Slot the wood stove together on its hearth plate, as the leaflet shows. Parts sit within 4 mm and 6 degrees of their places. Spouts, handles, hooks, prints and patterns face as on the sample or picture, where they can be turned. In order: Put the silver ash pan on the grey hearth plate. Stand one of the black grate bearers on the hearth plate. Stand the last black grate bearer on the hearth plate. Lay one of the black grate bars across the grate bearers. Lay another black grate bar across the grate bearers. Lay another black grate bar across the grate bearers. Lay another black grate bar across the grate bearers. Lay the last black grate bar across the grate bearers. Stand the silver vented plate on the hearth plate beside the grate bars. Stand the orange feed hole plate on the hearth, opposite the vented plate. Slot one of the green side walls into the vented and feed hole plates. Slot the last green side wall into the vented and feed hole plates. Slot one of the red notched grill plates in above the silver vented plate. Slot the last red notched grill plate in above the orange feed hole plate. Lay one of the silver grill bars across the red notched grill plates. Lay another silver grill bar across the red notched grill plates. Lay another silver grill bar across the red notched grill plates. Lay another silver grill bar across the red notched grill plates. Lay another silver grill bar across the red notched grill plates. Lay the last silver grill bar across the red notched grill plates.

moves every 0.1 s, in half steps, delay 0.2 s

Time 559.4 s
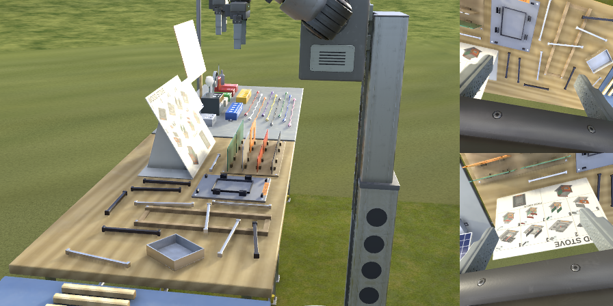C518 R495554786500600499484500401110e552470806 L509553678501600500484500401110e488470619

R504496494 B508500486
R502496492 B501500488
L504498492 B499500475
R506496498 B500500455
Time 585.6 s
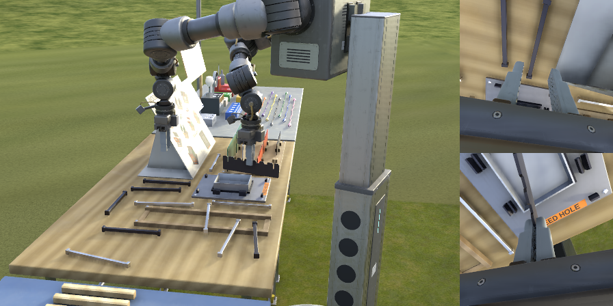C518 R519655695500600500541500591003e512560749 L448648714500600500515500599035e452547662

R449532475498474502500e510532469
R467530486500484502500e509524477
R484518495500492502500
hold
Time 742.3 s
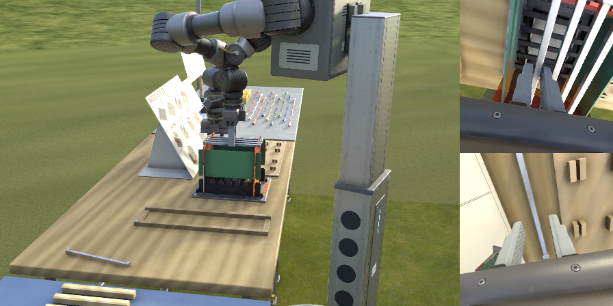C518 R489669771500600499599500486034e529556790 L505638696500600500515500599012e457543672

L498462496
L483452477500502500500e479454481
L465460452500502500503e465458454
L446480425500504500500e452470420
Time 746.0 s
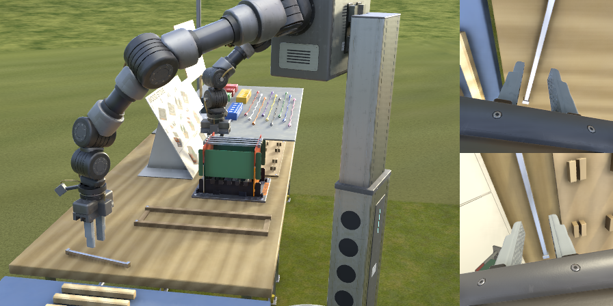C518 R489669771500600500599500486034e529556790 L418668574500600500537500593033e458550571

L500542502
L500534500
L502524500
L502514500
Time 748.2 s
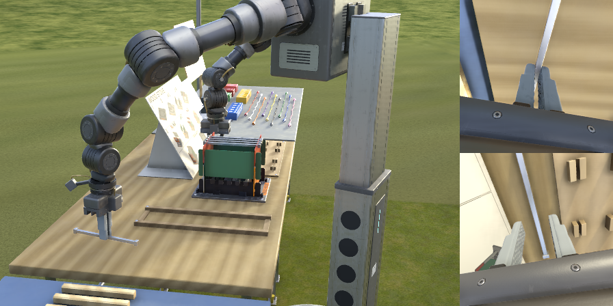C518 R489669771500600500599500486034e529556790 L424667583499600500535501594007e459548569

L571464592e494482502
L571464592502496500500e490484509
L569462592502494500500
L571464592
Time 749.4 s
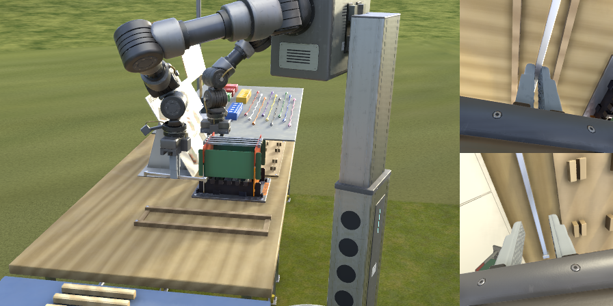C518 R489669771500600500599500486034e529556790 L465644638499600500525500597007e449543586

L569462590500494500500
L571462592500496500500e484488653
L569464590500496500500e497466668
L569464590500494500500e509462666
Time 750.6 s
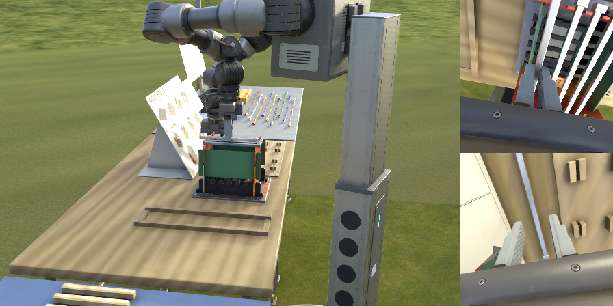C518 R489669771500600499599500486034e529556790 L503631689500600500515500599007e452536667

hold
hold
hold
L502510500
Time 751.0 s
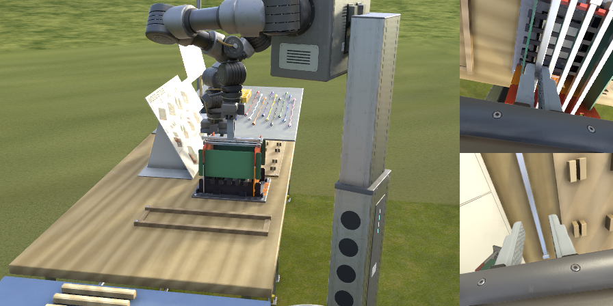C518 R489669771500600500599500486034e529556790 L504632691500600500515500599007e454537669

L502520500
L502526500
L500524500
L500520498
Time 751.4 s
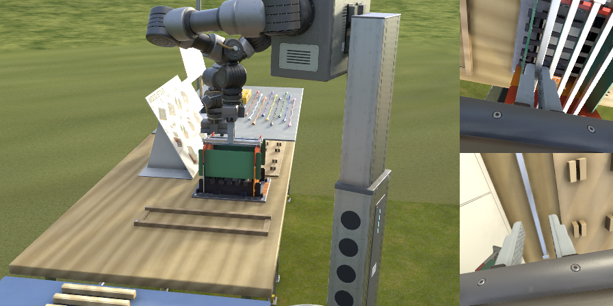C518 R489669771500600499599500486034e529556790 L505634691500600500515500599007e454539669

L500514500
L500508500
hold
hold
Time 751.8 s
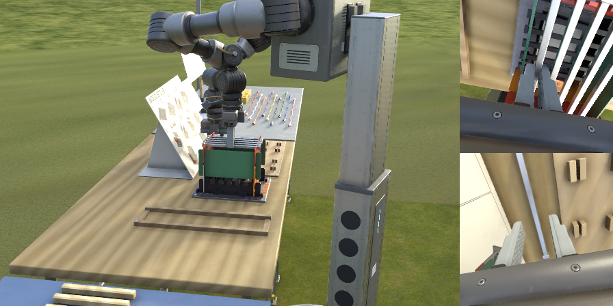C518 R489669771500600499599500486034e529556790 L505638691500600500515500599007e455543669

L500500500
hold
hold
hold
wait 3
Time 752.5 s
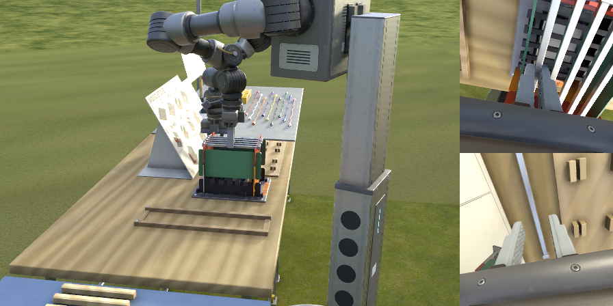C518 R489669771500600499599500486034e529556790 L505638691500600500515500599007e455543669

hold
L500500500500500500510
L500500500500500500505
hold
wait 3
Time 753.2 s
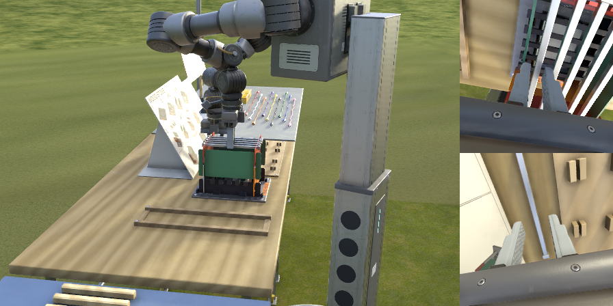C518 R489669771500600499599500486034e529556790 L505638691500600500515500599012e455543669

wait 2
R498518500500500500492 L500486500
R496536500500500500490 L498472498500500500511
R498546498 L486456495
R500542498 L469450490500500500534
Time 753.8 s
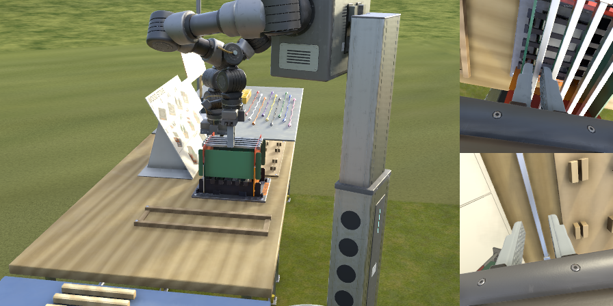C518 R489671771500600499599500486025e529557790 L505636691500600500515500599012e455542669

R500534498 L445454481
R500524498502500500476 L426466472500500500534
R500512500 L420474470
L426480472500500500515
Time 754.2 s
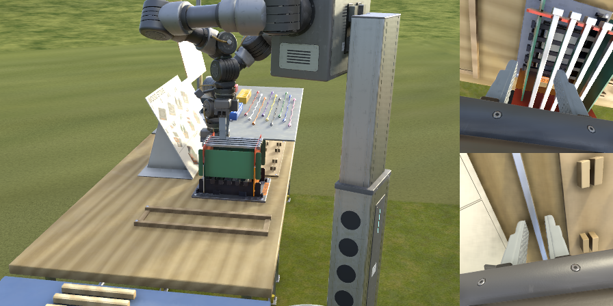C518 R489679771500600499599500486017e529564785 L497627688500600500515500599058e450533664

L445486481
L463490490
L482496495
hold
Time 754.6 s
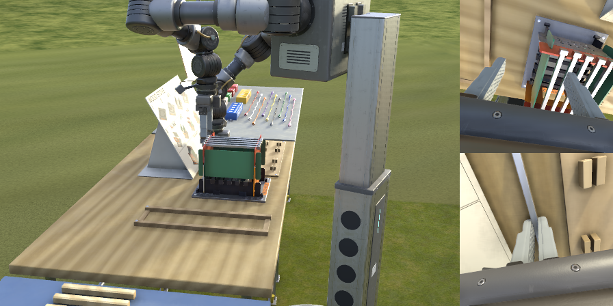C518 R489679771501600500599499486007e529565784 L484624683500600500515500599080e444528648

hold
hold
R500484500
R500464500
R500436494500494502500
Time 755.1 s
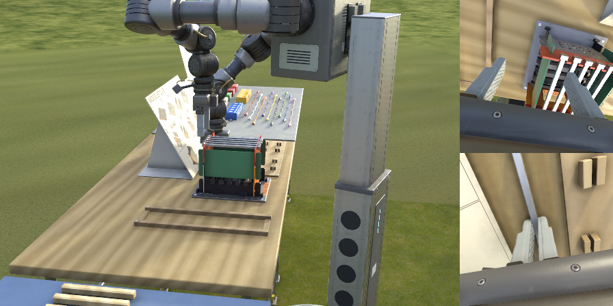C518 R489679771501600500599499486007e529565784 L482623683500600500515500599080e443527645

R507420484498486500500
R510408469498474500500
R516404459500466498500
R517402453500462498500
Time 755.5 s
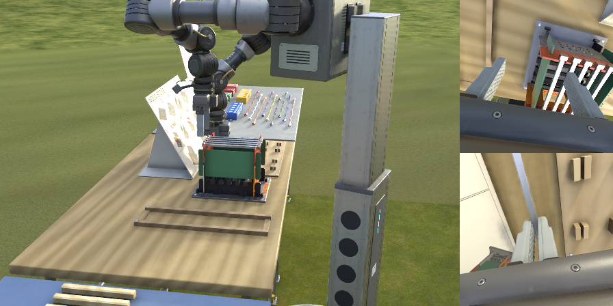C518 R489669770500600500599500490007e529557790 L482624683500600500515500599080e443527645

R515402451500460500500
R515408451500460500500
R517414451500458498500
R519432451500460498500e481446487
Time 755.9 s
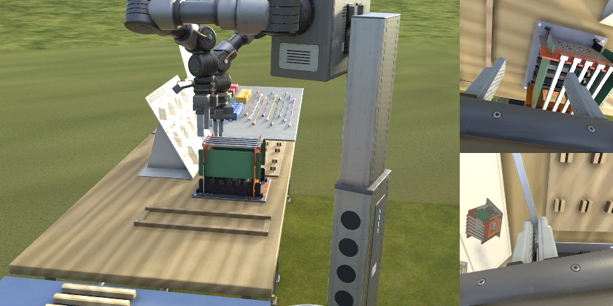C518 R492649761500600500599500515007e528543794 L482624683500600500515500599080e443527645

R517448453498460498500e481456483
R517462453498460500500e483466483
R515472453500460500500
R517482453500460500500
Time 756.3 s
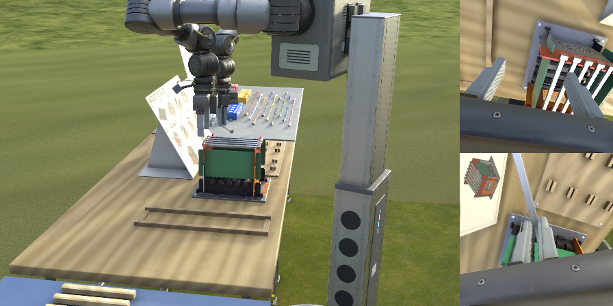C518 R496635751500600500591500542007e525531793 L482623683500600500515500599080e443527645

R517486453500460500500
R517488451500460500500
R517488451500460500500
R517490451500460498500
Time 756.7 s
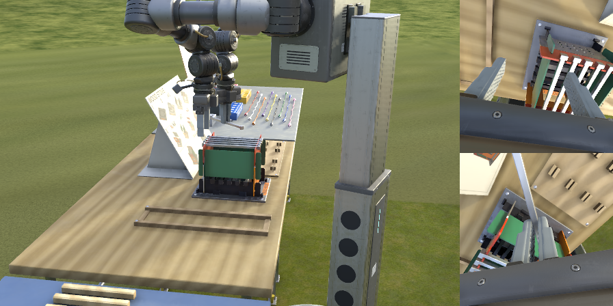C518 R500631742500600500575500566007e521528788 L482623683500600500515500599080e443527645

R517492451498460500500
R517494451498460500500
R517496453500460500500
R517502453500460500500e476494455
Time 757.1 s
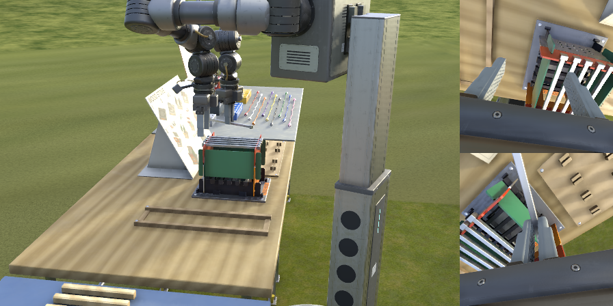C518 R503629732500600500554500584007e517526782 L482624683500600500515500599080e443527645

R517508453500462500500e480500455
R516514457500466500500
R512518467500472500500 L500500500
R507512482500482500500
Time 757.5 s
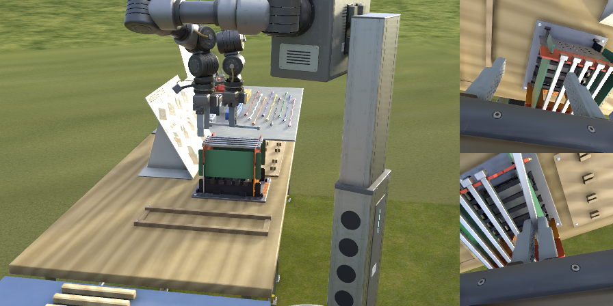C518 R507629723500600500528500596007e513526773 L482623683500600500515500599080e443527645

R504504494
hold
hold
hold
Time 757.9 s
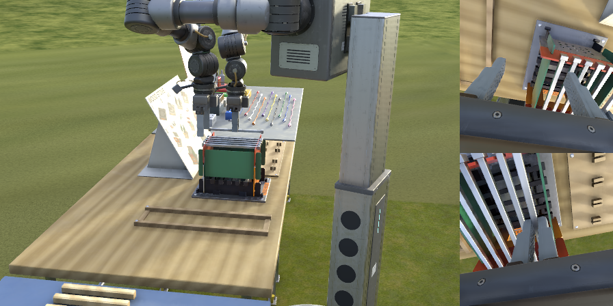C518 R508632718500600500515500599007e511528769 L482624683500600500515500599080e443527645

R500508500
R498518500
R500522500
R500522500
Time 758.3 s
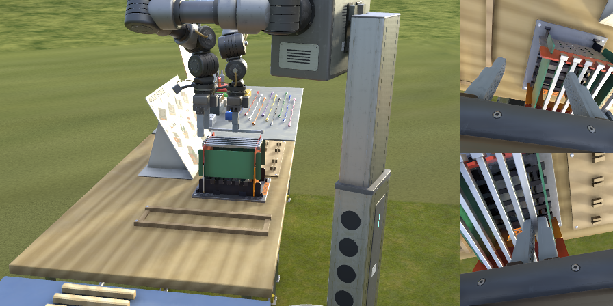C518 R508632718500600500515500599007e511529769 L482623683500600500515500599080e443527645

R500518500
R500514500
hold
hold
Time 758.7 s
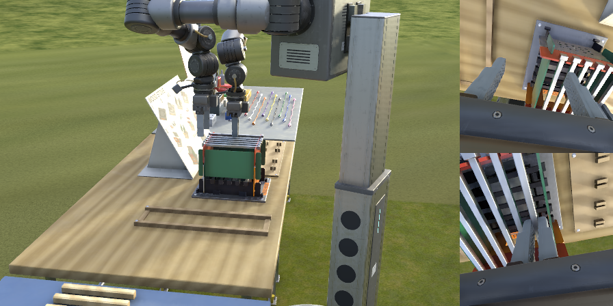C518 R508637718500600500515500599007e511533769 L482623683500600500515500599080e443527645

hold
R500500500500500500510
R500500500500500500505
hold
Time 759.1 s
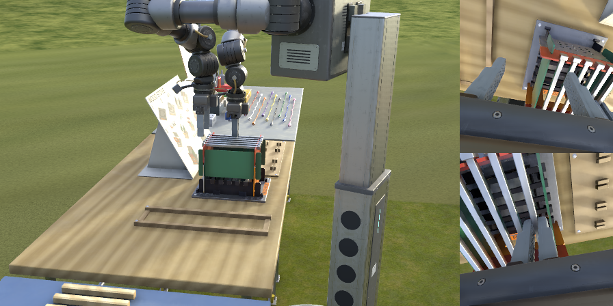C518 R508638718500600500515500599007e511533769 L482623683500600500515500599080e443527645

hold
hold
hold
hold
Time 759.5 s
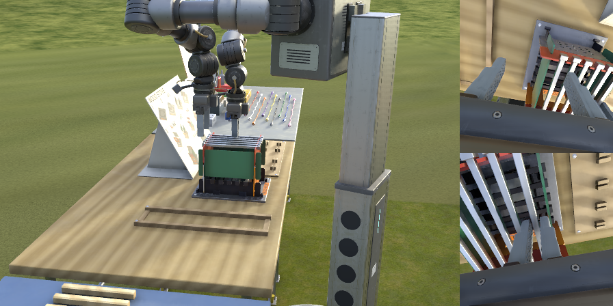C518 R508638718500600500515500599012e511533769 L482623683500600500515500599080e443527645

hold
R500486500
R502468502500500500508
R509452514
R520446529500500498527
R529446551
R540452568500500500529
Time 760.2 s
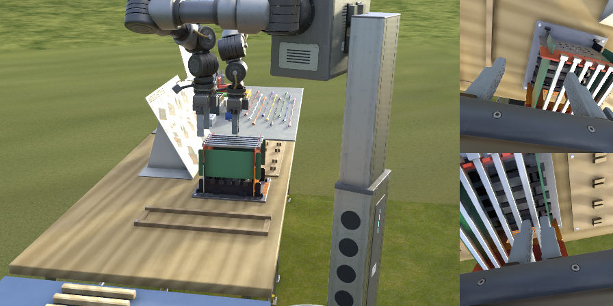C518 R509632719500600500515500599016e511529770 L482624683500600500515500599080e443527645

R546458578e544452576
R548462580500500500521
R544466574
R538470564500500498506
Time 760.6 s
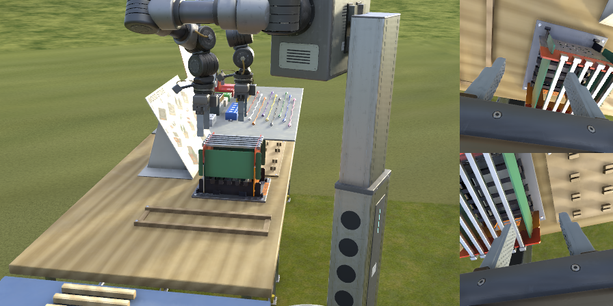C518 R516622732500600500515500599060e518520783 L482624683500600500515500599080e443527645

R527476547
R518484531
R509492516
hold
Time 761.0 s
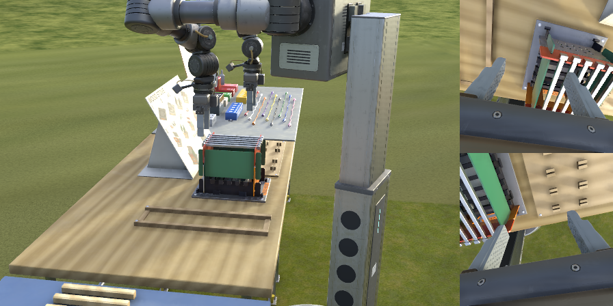C518 R523616745500600500515500599080e528513796 L482623683500600500515500599080e443527645

hold
hold
hold
hold
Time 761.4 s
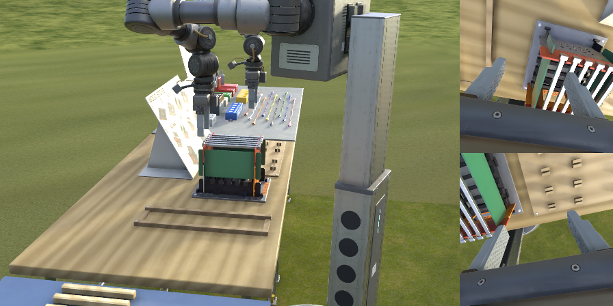C518 R524615747500600500515500599080e530513798 L482623683500600500515500599080e443527645

hold
hold
hold
hold
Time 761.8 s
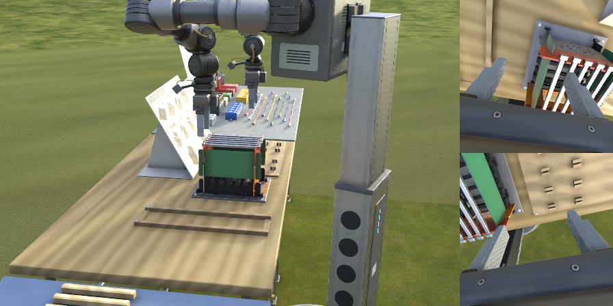C518 R524615747500600500515500599080e530513798 L482623683500600500515500599080e443527645

hold
hold
hold
hold
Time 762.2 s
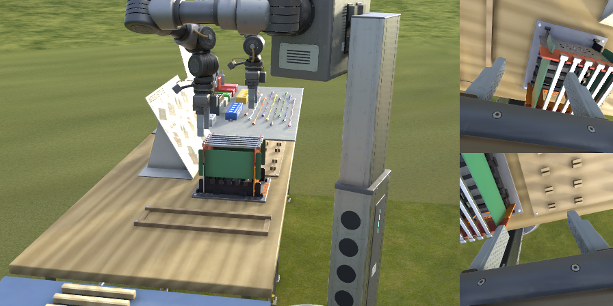C518 R524615747500600500515500599080e530513798 L482623683500600500515500599080e443527645

done
